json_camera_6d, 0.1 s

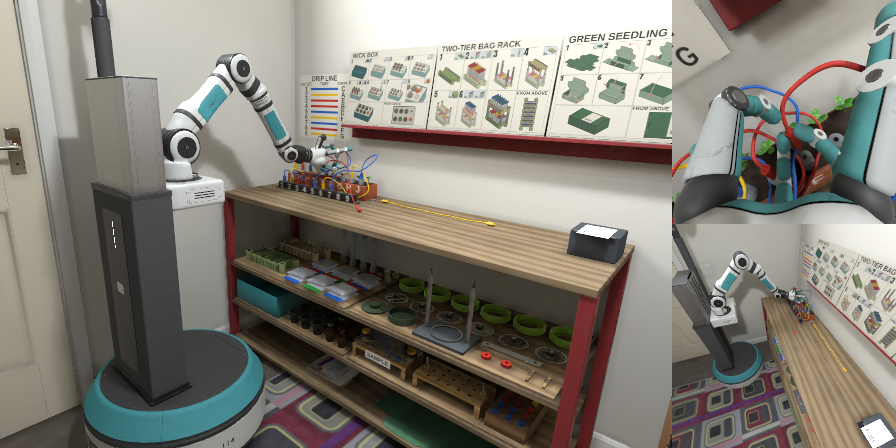R 9 -286 1926, 83 5 56, -5 100 0, 22, tips 0 -18 132, 113 -37 129, 12 15 133, -12 15 133, -111 -36 131. Base. Camera 1173, 2 -96 -27
{"arm": {"position": [0.009, -0.286, 1.926], "rotation": [0.559, 0.028, -0.829, -0.053, 0.999, -0.003], "gripper": 0.022, "thumb": [0.000, -0.018, 0.132], "index": [0.113, -0.037, 0.129], "middle": [0.012, 0.015, 0.133], "ring": [-0.012, 0.015, 0.133], "little": [-0.111, -0.036, 0.131]}, "base": [0.000, 0.000, 0.000]}

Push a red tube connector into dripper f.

{"arm": {"position": [0.009, -0.282, 1.927], "rotation": [0.556, 0.028, -0.831, -0.053, 0.999, -0.002], "gripper": 0.007, "thumb": [0.000, -0.018, 0.133], "index": [0.113, -0.037, 0.129], "middle": [-0.008, 0.013, 0.122], "ring": [0.007, 0.013, 0.124], "little": [-0.115, -0.037, 0.127]}, "base": [0.000, 0.000, 0.000]}
